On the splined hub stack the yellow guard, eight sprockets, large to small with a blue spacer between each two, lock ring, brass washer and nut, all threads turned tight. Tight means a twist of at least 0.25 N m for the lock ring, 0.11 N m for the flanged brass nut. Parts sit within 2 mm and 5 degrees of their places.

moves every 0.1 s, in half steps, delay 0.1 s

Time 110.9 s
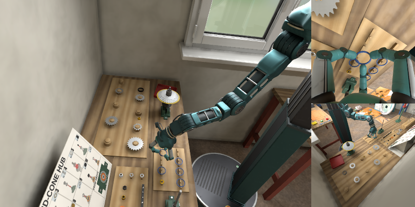C541 R533707408499600499600501494036t500474636i523513636m477513636e612649437

R509444606501524497500
R509446608501526497500
R509448608501526497500
R509448608502528499500
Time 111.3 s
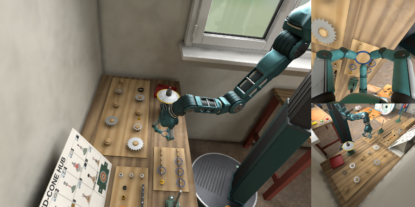C541 R535695429499600499597500477036t500474636i523513636m477513636e615652445

R509448608500528500500
R509448608500528500500
R509448608501528497500
R509448606501528497500
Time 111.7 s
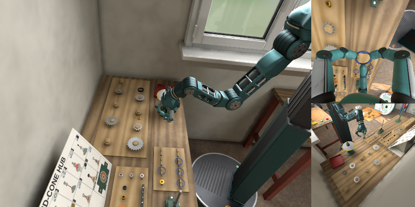C541 R537684451499600499591501458036t500474636i523513636m477513636e614652453

R509448606502528499500
R509448606502530499500
R509454608502530499500
R509464612502530499500
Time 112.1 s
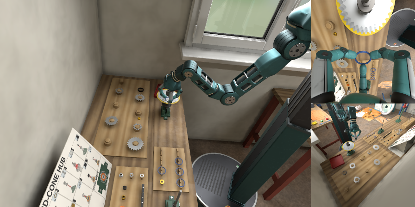C541 R539674473499600499580500440036t500474636i523513636m477513636e610650461

R511488605501528497500
R508516587499524498500
R506536560500516500500
R503544531
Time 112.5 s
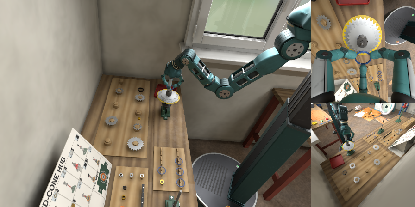C541 R541672491500600499569499428036t500474636i523513636m477513636e608649467

R502536510
R501524502502502499500
R500510500
hold
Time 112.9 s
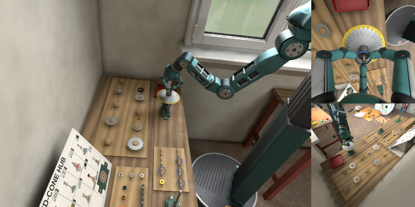C541 R541680495500600499566499425036t500474636i523513636m477513636e611650468

hold
hold
hold
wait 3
R500502500494500502500
